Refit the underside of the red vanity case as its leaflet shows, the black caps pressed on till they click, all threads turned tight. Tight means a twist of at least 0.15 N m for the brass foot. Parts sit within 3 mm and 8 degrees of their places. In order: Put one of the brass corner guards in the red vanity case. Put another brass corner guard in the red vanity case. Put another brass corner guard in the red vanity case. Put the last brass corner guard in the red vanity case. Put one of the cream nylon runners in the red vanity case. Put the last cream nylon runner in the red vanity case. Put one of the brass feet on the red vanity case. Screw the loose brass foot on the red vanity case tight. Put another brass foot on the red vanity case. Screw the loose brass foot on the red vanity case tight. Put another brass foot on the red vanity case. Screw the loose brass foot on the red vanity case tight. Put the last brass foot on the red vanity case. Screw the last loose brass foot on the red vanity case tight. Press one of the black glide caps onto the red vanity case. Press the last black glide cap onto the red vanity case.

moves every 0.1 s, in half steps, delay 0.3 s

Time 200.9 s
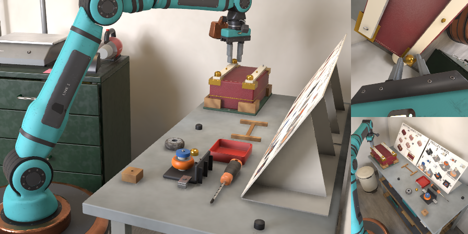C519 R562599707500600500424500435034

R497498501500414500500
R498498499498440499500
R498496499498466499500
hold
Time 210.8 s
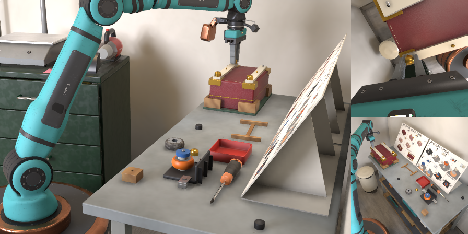C519 R562599707500600500431500428023

R497496501500642500500
R497496501501642498500
R497496501501642498500
R497496501501642498500
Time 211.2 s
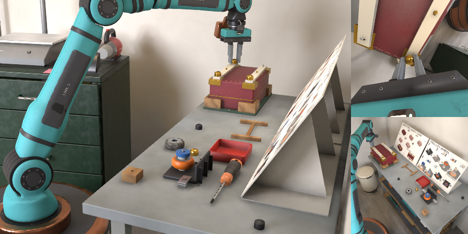C519 R562599707500600500401500489023

R497496501500640500500
R497496501500640500500
R497496501500642500500
R497496501500642500500
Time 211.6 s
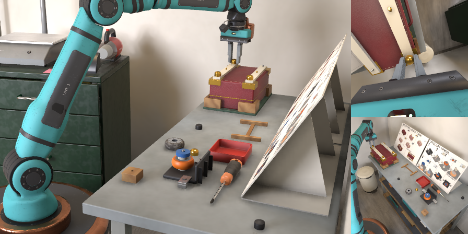C519 R562599707500600500422500563023

R497496501500642500500
R497496501500642500500
R497496501500642500500
R497496501500642500500
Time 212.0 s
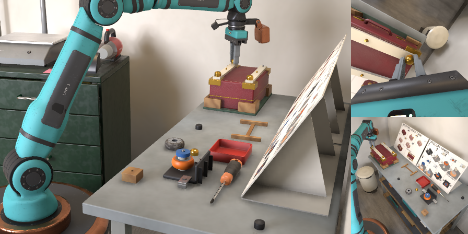C519 R562599707500600500500500600023

R497496501500642500500
R497496501500640500500
R497496501500640500500
R497496501499642502500
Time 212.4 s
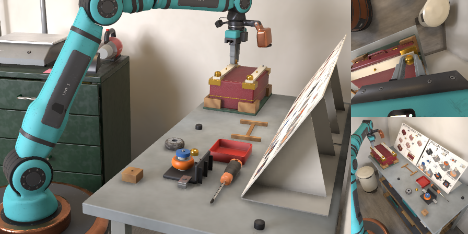C519 R562599707500600501571500570023

R497496501499642502500
R497496501499642502500
R497496501499618502500
R497496501500576500500
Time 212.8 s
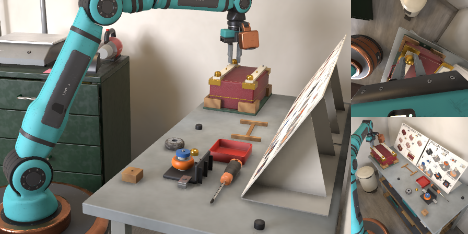C519 R562599707500600500600500509023

hold
hold
hold
hold
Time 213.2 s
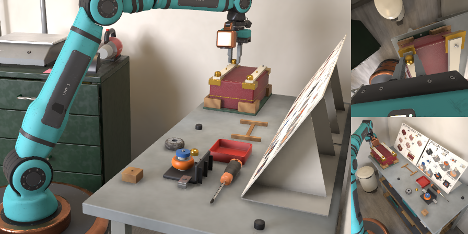C519 R562599707500600500587500451023

R497494501500500500510
R497494501500500500509
hold
hold
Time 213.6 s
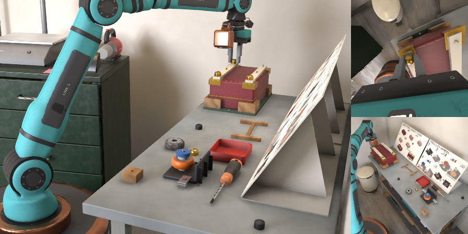C519 R562599707500600500586500448033

R498498499500498500500
R498498499500484500500
R497500498500464500500
R496498500500430500500
R496498500500396500500
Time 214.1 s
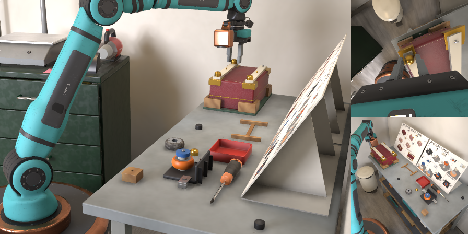C519 R562599707500600500586500449032

R497496501500374500500
R497498501500362500500
R497498501501360498500
R497496501501358498500
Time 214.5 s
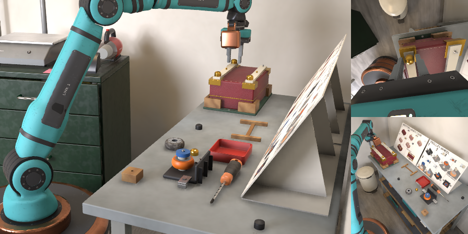C519 R562599707500600500599500487032

R498496499501358498500
R498496499500358500500
R498498499500358500500
R497498501500358500500
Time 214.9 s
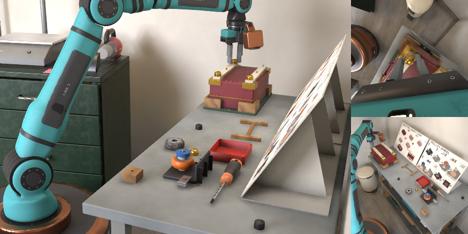C519 R562599707500600500573500568032

R496496500501358498500
R496496500501360498500
R496496500501360498500
R498496499500360500500
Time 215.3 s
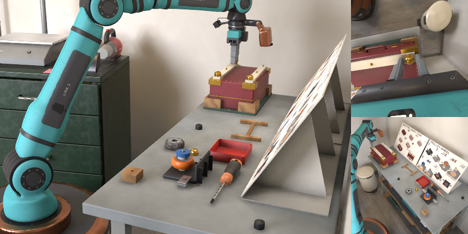C519 R562599707500600500513500599032

R498498499500358500500
R498498499500358500500
R497498501502358501500
R497496501502358501500
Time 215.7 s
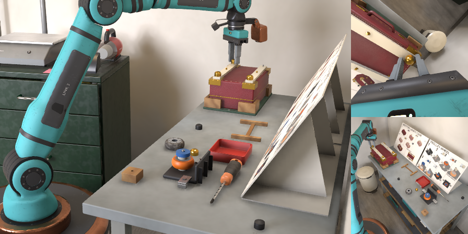C519 R562599707500600500439500579032

R497496501500358500500
R498496499500358500500
R497496501500360500500
R497498501500360500500
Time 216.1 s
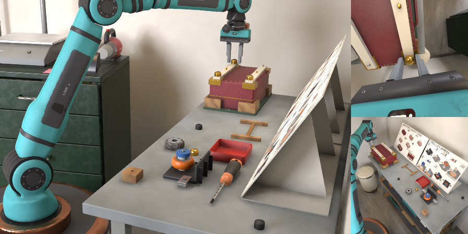C519 R562599707500600500401500512032

R497498501500360500500
R497498501500358500500
R498496499500358500500
R498496499500366500500
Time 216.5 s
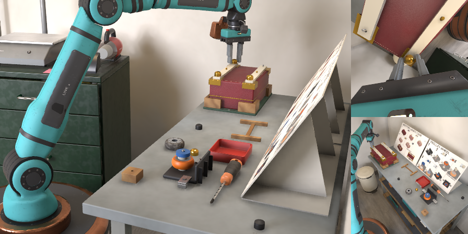C519 R562599707500600500422500438032

R498496499498402499500
hold
hold
R497498501500494500500
